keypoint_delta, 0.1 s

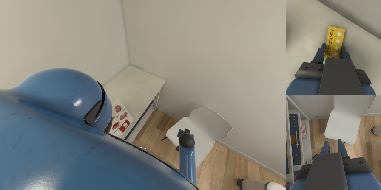R 318 753 197, 36 84 40, 86 -14 -48, 30. L -653 893 401, -33 94 10, 28 0 96, 50. Base. Camera 912, 0 80 60, 100 0 0

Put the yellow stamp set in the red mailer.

R500500500 L500500499498501496501501505 B500500500
